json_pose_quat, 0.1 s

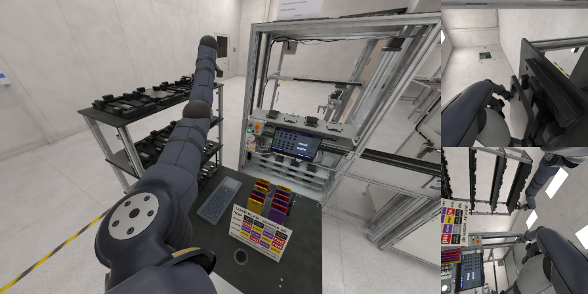R 360 -88 294, 79 56 -25, -36 76 55, 72, tips 15 -12 123, 15 105 123, 6 43 74, -10 40 66, -22 39 60. L 455 858 686, -37 70 -61, -88 -47 0, 47, tips 15 -5 124, 15 -89 125, 6 -45 63, -10 -43 56, -22 -42 51. Base. Head 57 34. Camera 98 74 818, 44 69 -57, 84 -54 0
{"right": {"position": [0.360, -0.088, 0.294], "rotation": [0.500, -0.004, 0.792, 0.350], "gripper": 0.072, "thumb": [0.015, -0.012, 0.123], "index": [0.015, 0.105, 0.123], "middle": [0.006, 0.043, 0.074], "ring": [-0.010, 0.040, 0.066], "little": [-0.022, 0.039, 0.060]}, "left": {"position": [0.455, 0.858, 0.686], "rotation": [0.227, -0.768, 0.464, 0.378], "gripper": 0.047, "thumb": [0.015, -0.005, 0.124], "index": [0.015, -0.089, 0.125], "middle": [0.006, -0.045, 0.063], "ring": [-0.010, -0.043, 0.056], "little": [-0.022, -0.042, 0.051]}, "base": [0.000, 0.000, 0.000], "head": [1.002, 0.602]}

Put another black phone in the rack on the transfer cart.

{"right": {"position": [0.359, -0.087, 0.294], "thumb": [0.015, -0.013, 0.122], "index": [0.015, 0.106, 0.123], "middle": [0.006, 0.044, 0.074], "ring": [-0.010, 0.040, 0.065], "little": [-0.021, 0.039, 0.060]}, "left": {"position": [0.451, 0.866, 0.675], "gripper": 0.032, "thumb": [0.015, -0.033, 0.122], "index": [0.017, -0.062, 0.123], "middle": [0.007, -0.045, 0.063], "ring": [-0.011, -0.042, 0.056]}}
